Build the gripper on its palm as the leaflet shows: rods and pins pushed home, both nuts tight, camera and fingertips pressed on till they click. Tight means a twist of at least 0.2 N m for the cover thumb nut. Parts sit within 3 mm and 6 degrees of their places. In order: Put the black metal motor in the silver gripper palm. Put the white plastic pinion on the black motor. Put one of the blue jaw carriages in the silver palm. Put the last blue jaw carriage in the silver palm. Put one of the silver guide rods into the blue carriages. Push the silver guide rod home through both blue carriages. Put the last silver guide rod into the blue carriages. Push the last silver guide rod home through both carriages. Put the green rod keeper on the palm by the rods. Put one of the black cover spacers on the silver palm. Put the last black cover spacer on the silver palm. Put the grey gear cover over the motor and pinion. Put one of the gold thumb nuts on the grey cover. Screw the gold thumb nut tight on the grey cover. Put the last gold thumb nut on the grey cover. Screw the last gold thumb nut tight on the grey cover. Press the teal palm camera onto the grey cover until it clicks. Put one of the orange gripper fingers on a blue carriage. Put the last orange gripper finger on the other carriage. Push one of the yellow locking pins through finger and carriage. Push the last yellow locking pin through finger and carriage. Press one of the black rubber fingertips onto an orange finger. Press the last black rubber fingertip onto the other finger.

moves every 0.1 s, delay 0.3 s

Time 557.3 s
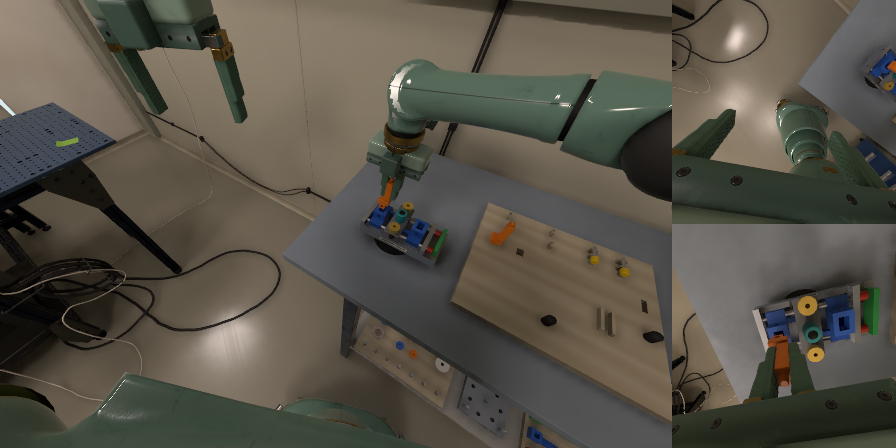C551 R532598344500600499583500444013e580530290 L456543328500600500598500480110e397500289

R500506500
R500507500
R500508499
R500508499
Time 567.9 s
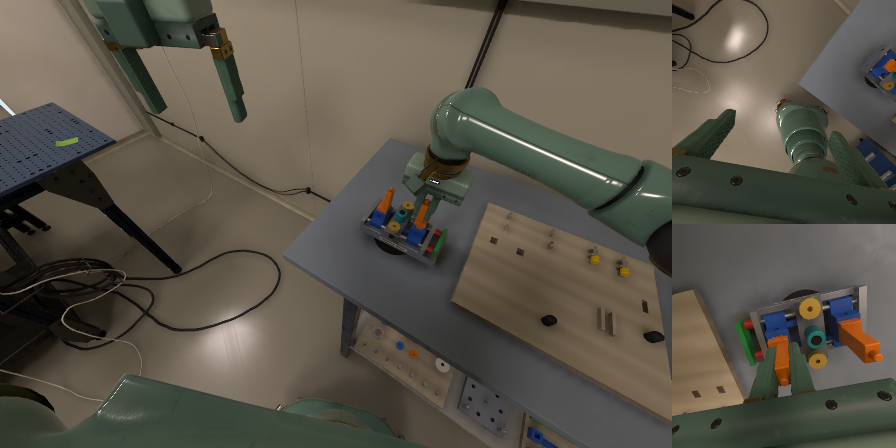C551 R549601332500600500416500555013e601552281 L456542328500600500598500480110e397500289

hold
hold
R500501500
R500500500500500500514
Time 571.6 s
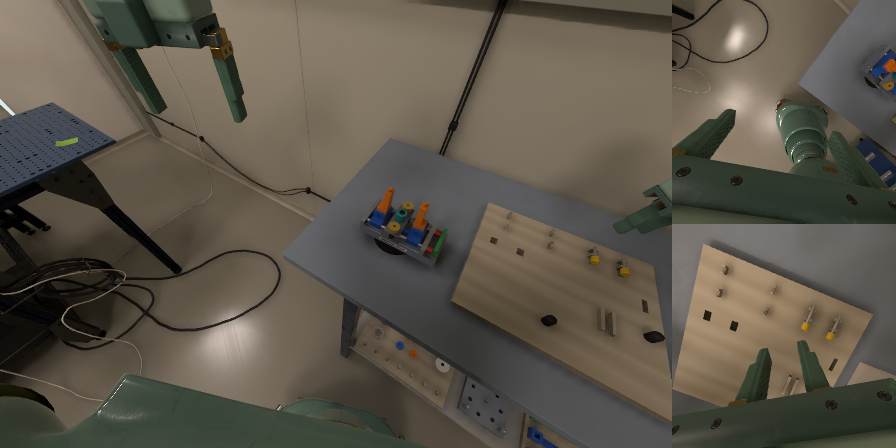C551 R642593315500599516600501495032e637536235 L456542328500600500598500480110e397500289

R523532490502524498500
R512528495502514499500e500503500
R503520498501505499500
R499509500
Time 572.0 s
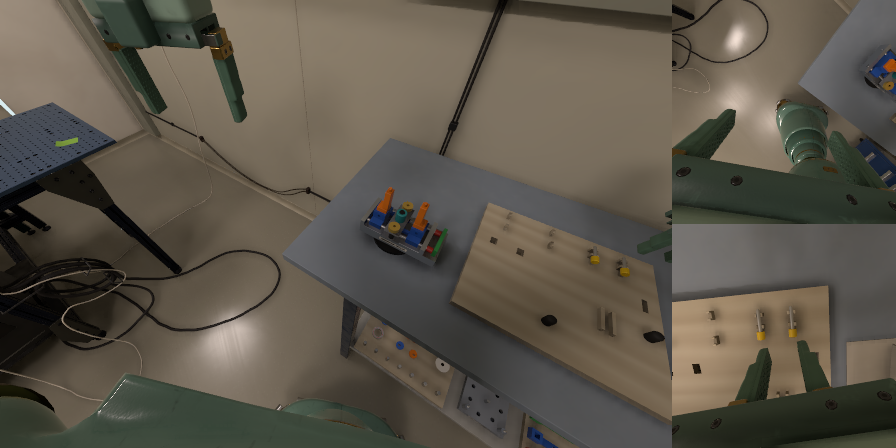C551 R659605309509598517588500452032e638539229 L456542328500600500598500480110e397500289

R499502500500500500500
hold
hold
hold
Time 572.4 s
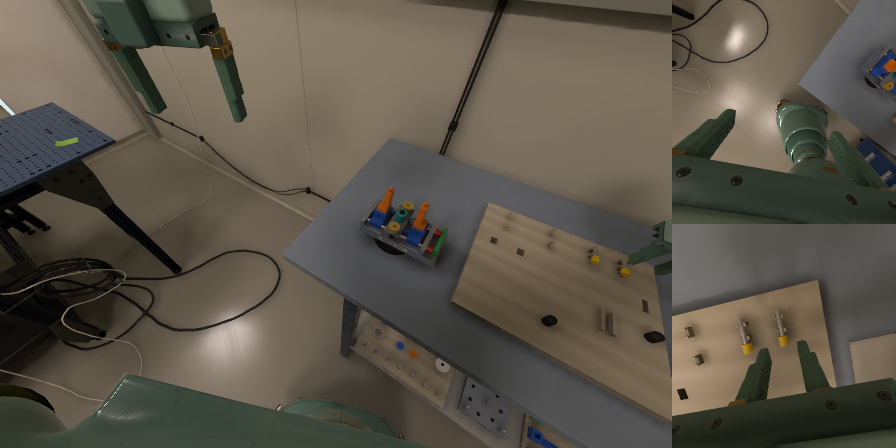C551 R661612308511598517583500444032e638540230 L456542328500600500598500480110e397500289

R500507500
R500514500
R500520499
R499521500
R499517500
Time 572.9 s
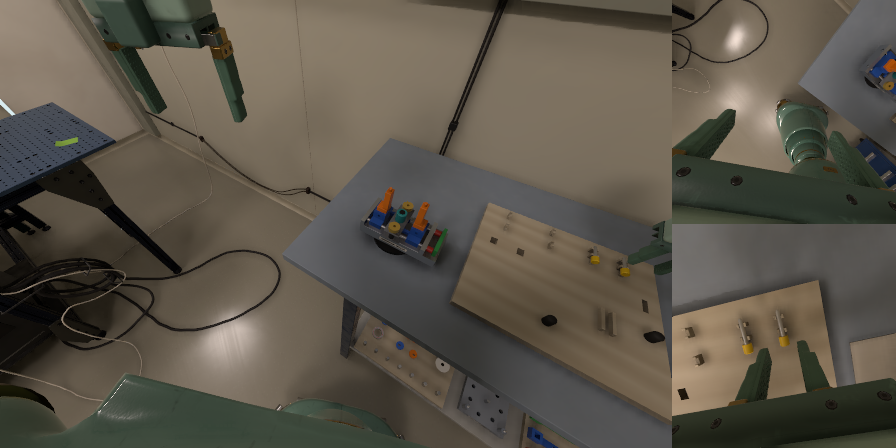C551 R661613308511598517583500444032e638541230 L456542328500600500598500480110e397500289

R500512500
R500506499
hold
hold
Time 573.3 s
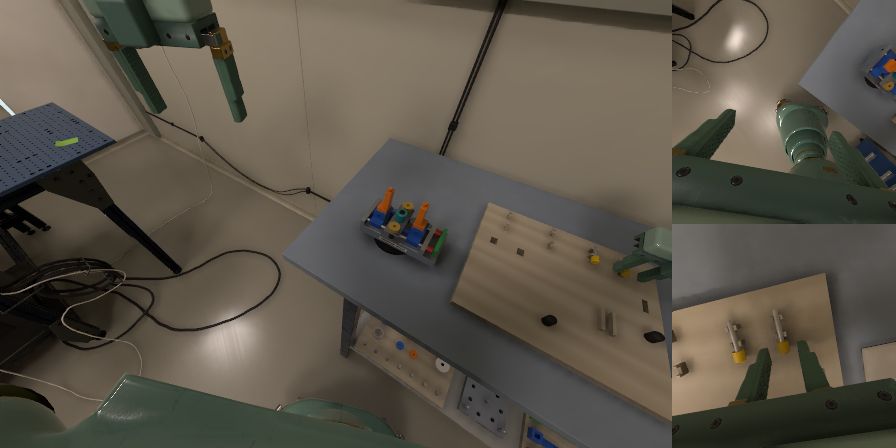C551 R661621308511598517583500444032e638543232 L456542328500600500598500480110e397500289

R500499500500500500468
hold
hold
hold
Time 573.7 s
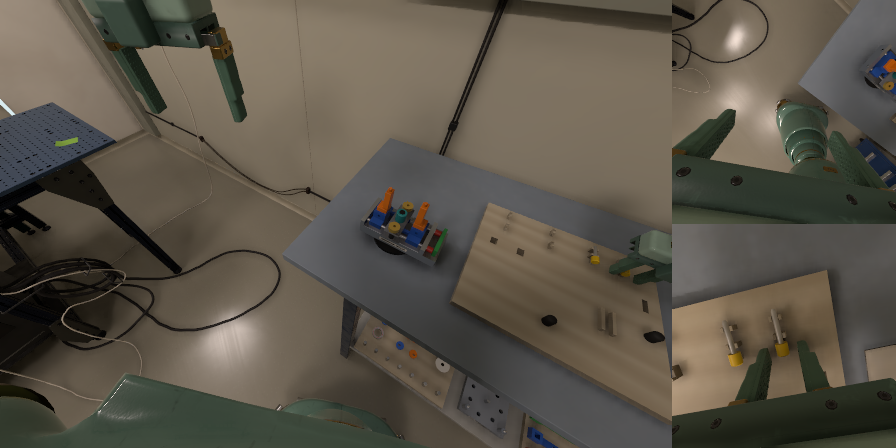C551 R661623308511598517583500444032e638544232 L456542328500600500598500480110e397500289

hold
R500494499
R500488499
R500484500
R499485500
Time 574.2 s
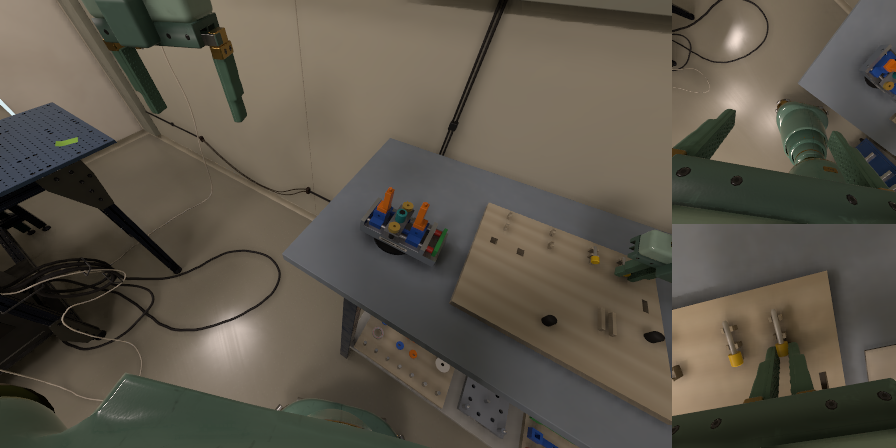C551 R661623308511598517583500444013e638544233 L456542328500600500598500480110e397500289

R499490500
R500496499
hold
hold
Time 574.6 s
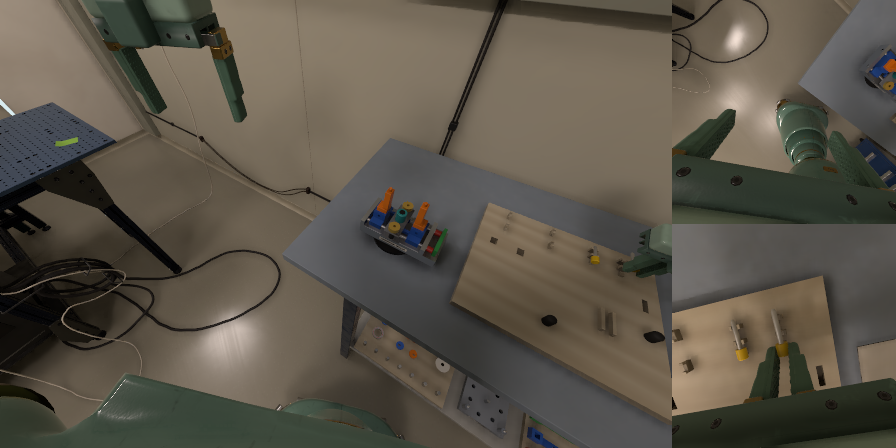C551 R661617308511598517583500444013e638542231 L456542328500600500598500480110e397500289

hold
R495493499
R488486497
R474482494
R460483491
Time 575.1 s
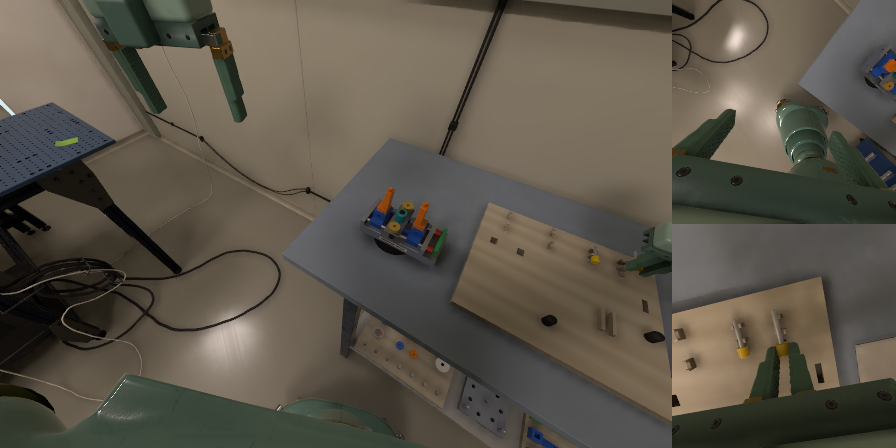C551 R661617308511598517583500444013e638542231 L456542328500600500598500480110e397500289

R450486489
R447490488
R445492488
R445493488
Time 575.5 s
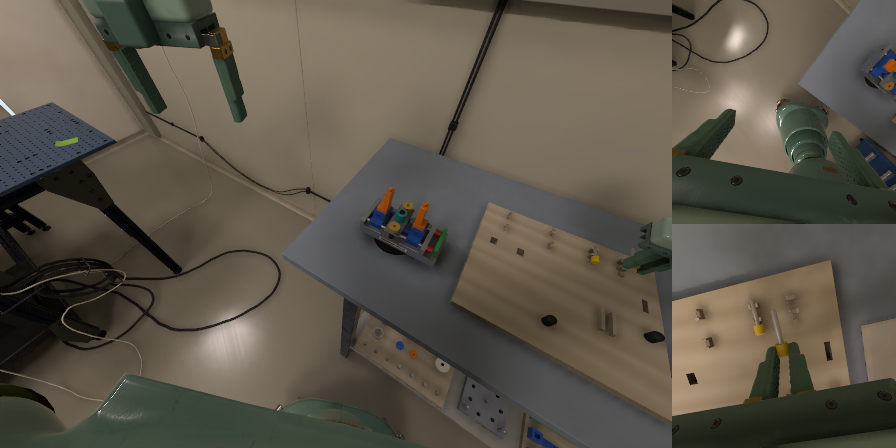C551 R650610306511598517583500444013e639540225 L456542328500600500598500480110e397500289

R444493487
R444493487e499496508
R444493489e498494515
R444494491e497494522
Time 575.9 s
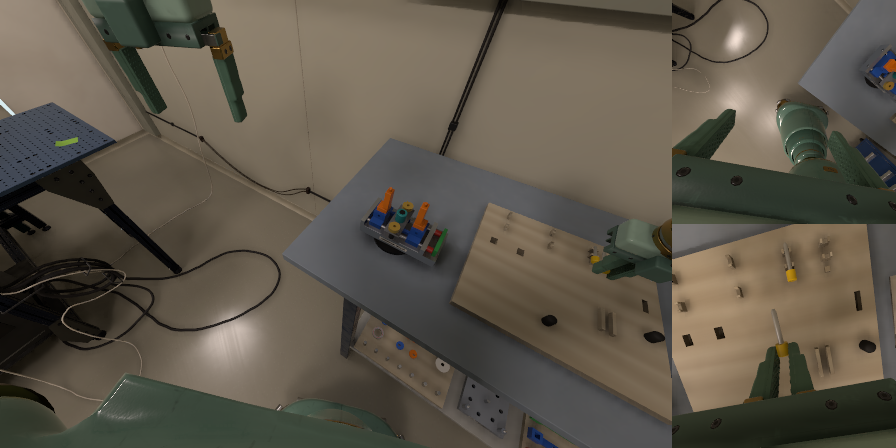C551 R628606301512598517583500444013e639539222 L456542328500600500598500480110e397500289

R444494495
R444494498
R444494503
R444495507500499500500
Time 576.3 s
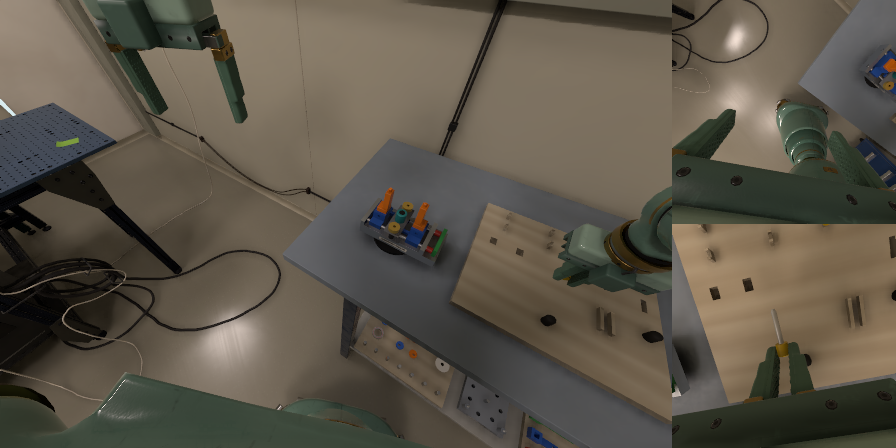C551 R604604296511598517583500444013e639538228 L456543328500600500598500480110e397500290

R445495512
R446495515
R447495519
R448496522
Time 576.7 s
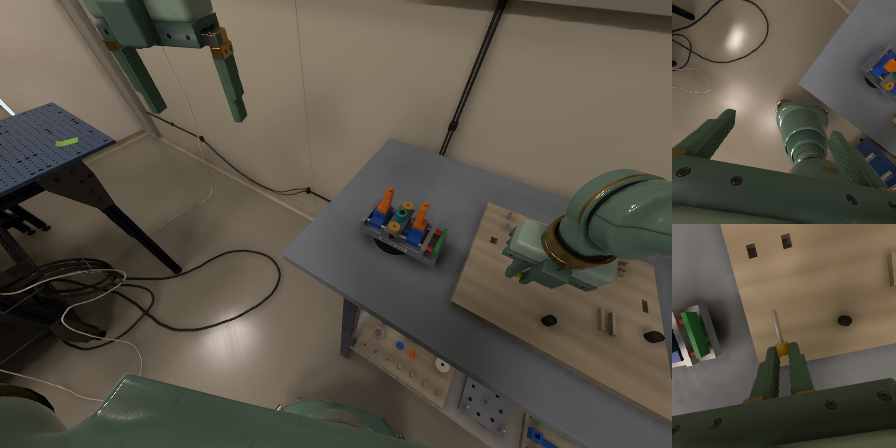C551 R581601297512598516583499444013e633535247 L456542328500600500598500480110e397500289

R449496524
R450496524
R450496524
R450498525
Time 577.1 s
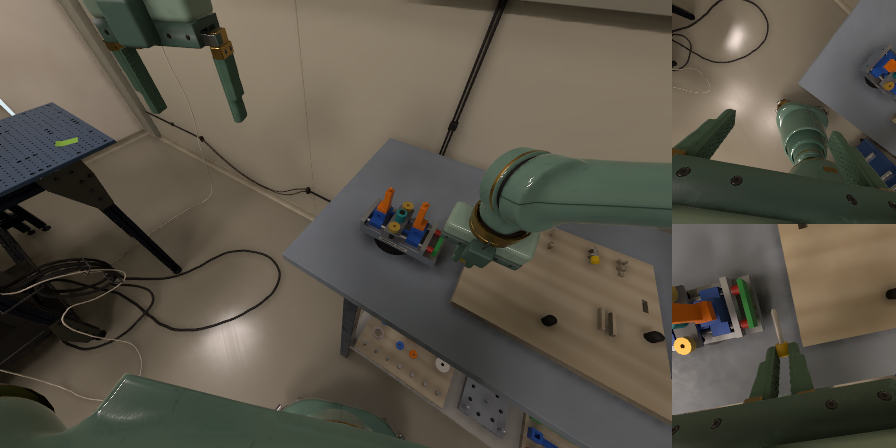C551 R558600305512598516583499445013e618531269 L456542328500600500598500480110e397500289

R450503525
R452510524
R459522520
R469531515
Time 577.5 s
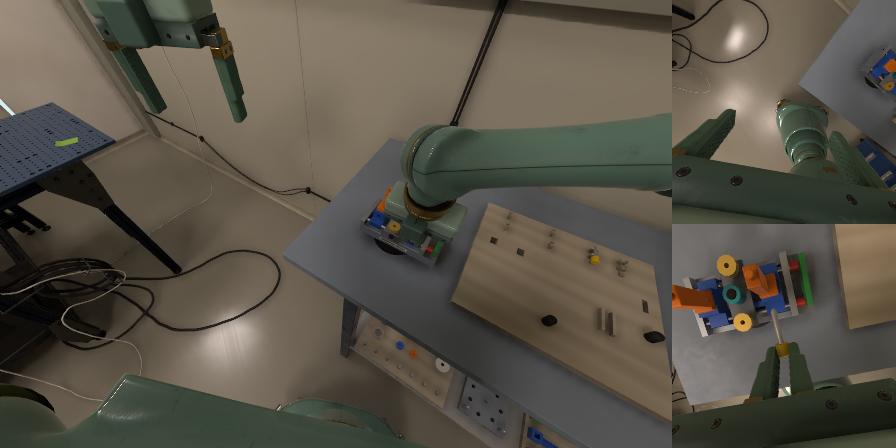C551 R540599314512598516583498445013e598529284 L456542328500600500598500480110e397500289

R483529511
R496521508e495521501
R504511508
R507503508
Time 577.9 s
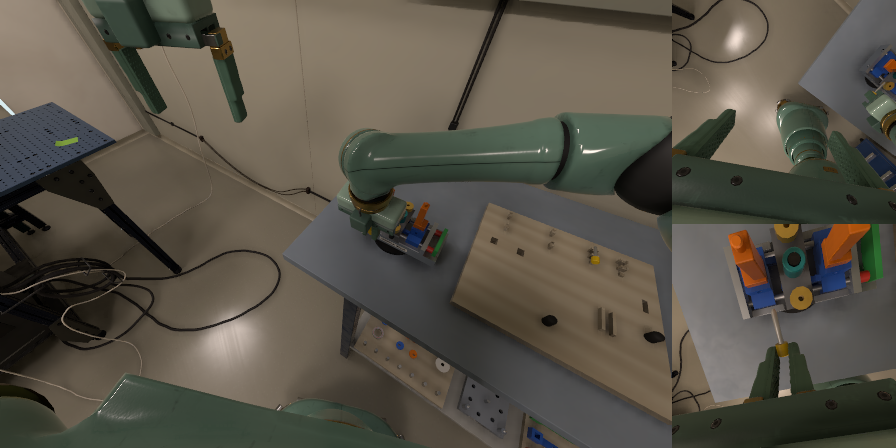C551 R520607323512598516583498444013e580536291 L456542328500600500598500480110e397500289

R505500506
hold
hold
hold
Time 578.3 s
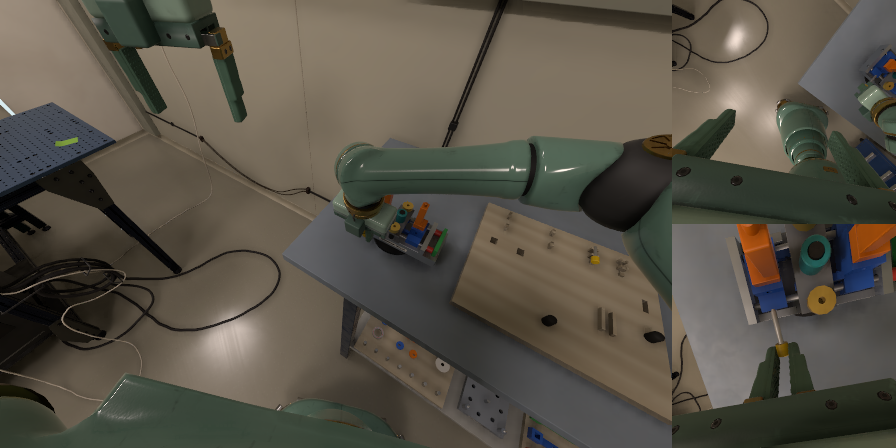C551 R519613326511598516583499445013e578541291 L456542328500600500598500480110e397500289

R502499502
R503499505
R504499506
R504499505
R504499504
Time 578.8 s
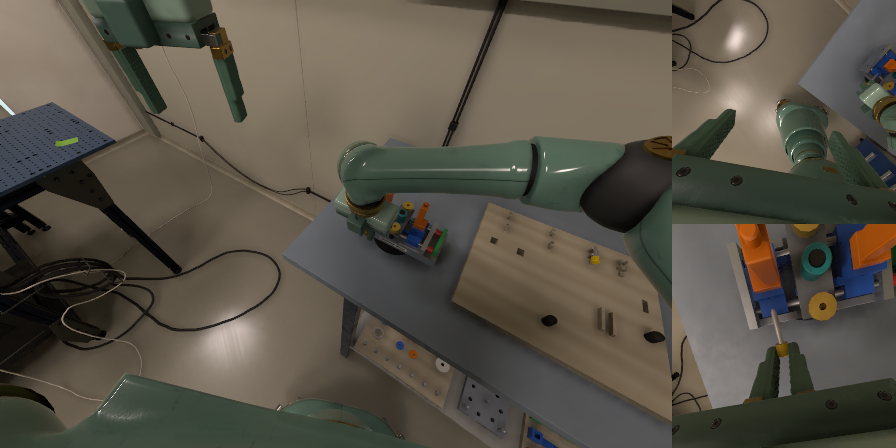C551 R520613328511598516583500445013e579541291 L456542328500600500598500480110e397500289

R503499504
R502499503
R501500502
hold
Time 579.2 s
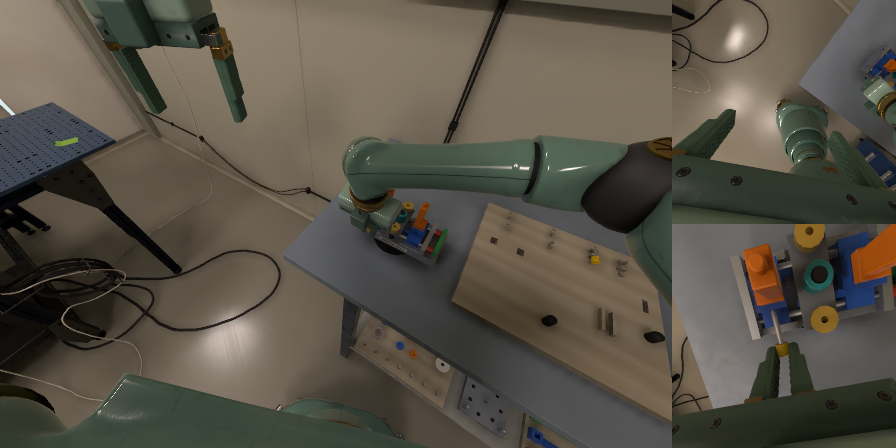C551 R522613330511598516583500445013e579542291 L456542328500600500598500480110e397500289

hold
R500499499
hold
hold
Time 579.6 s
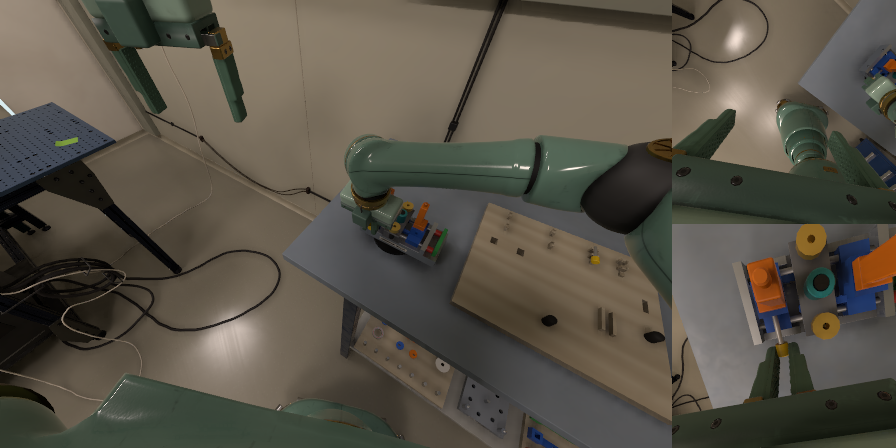C551 R522613331511598516583500445013e579542291 L456542328500600500598500480110e397500289

hold
R502500503
R505500507
R507500510
R507500510
R507500509
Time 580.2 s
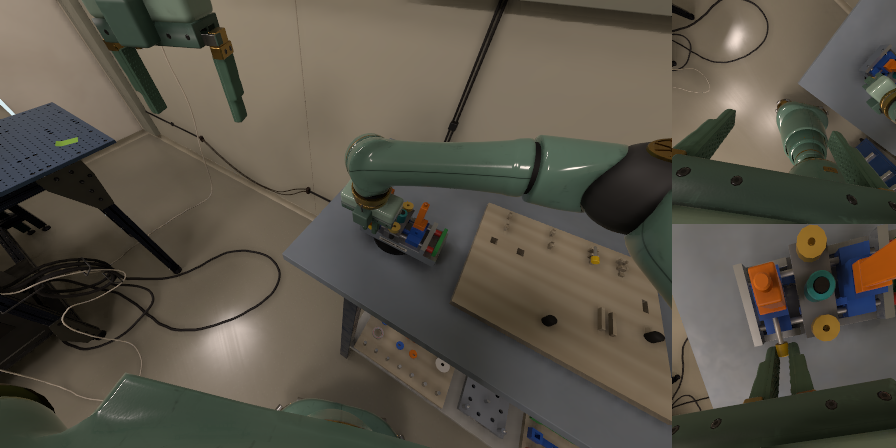C551 R523613332511598516583500445013e580542291 L456542328500600500598500480110e397500289

R506500509
R505499507
R503499504
hold
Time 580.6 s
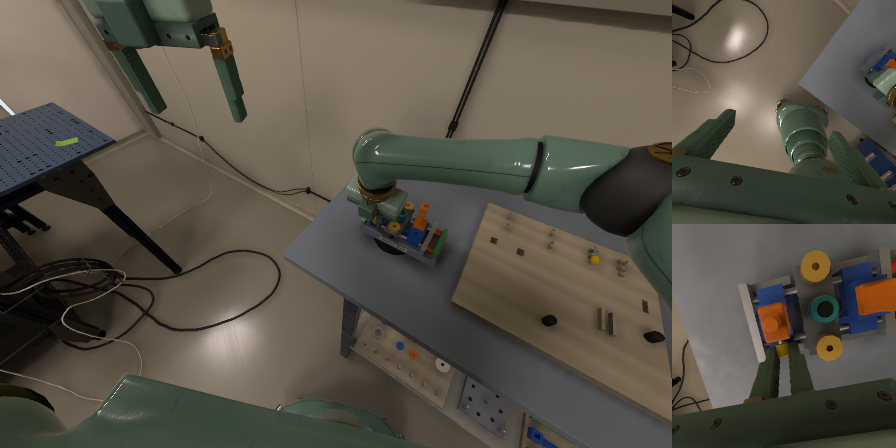C551 R526613337511598516583500445013e580543291 L456542328500600500598500480110e397500289

hold
R500500500
R500500499500499500514
R500500499500499500509
R499499498
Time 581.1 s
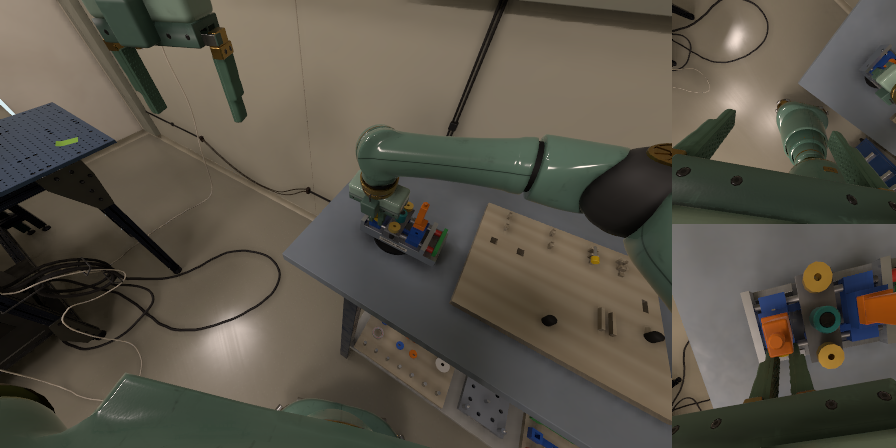C551 R527613338511598516583500445013e580543291 L456542328500600500598500480110e397500289

R496494494
R495487491
R498477491
R505469491
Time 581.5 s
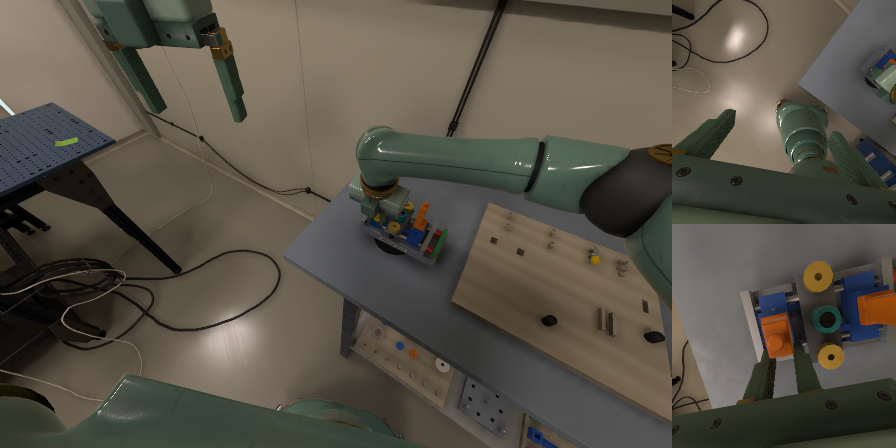C551 R526613338511598516584500445022e580543291 L456542328500600500598500480110e397500289

R518467486
R530470480
R540478476
R545487473499501500511
